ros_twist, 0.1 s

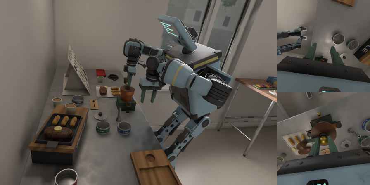R 483 -7 182, 2 1 -100, 13 99 1, 27. L 464 267 203, 1 0 -100, 100 -4 1, 46. Base. Camera 858 1019 637, -37 -83 -43, -93 33 16

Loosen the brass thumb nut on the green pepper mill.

right_twist: {linear: {x: 0.000, y: 0.000, z: 0.000}, angular: {x: -0.02, y: 0.01, z: 2.00}}
right_gripper: {position: 0.000}
left_twist: {linear: {x: 0.000, y: 0.000, z: 0.000}, angular: {x: 0.00, y: 0.00, z: 0.00}}
left_gripper: {position: 0.046}
cmd_vel: {linear: {x: 0.000, y: 0.000}, angular: {z: 0.00}}
